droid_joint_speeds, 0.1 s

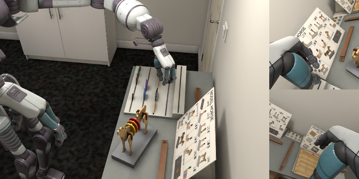R joints 79 78 -41 110 78 -86 28, 599 -478 533, 1 0 -100, 100 0 1, 119, tips 21 -14 152, 30 130 154, 6 130 155. L joints 86 46 -81 86 78 -51 6, 813 193 249, 2 -2 -100, -82 57 -3, 15, tips 22 -41 153, 34 -76 154, 9 -76 154. Torso joints 561. Base. Camera 1033 -919 1152, -24 72 -65, 95 30 -2

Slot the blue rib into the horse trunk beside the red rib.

[0.00, 0.01, 0.00, 0.00, 0.00, 0.00, 0.00, 0.00, 0.000, 0.000, 0.000, 0.000, 0.000, 0.000, 0.000, 0.000, 0.000, -0.09, 0.40, -0.03, 0.63, -0.84, -0.19, 1.38, 0.87, 0.000, 0.000, 0.000, 0.000, 0.000, 0.000, 0.000, 0.000, 0.000, -0.001, 0.000, 0.000, 0.00]
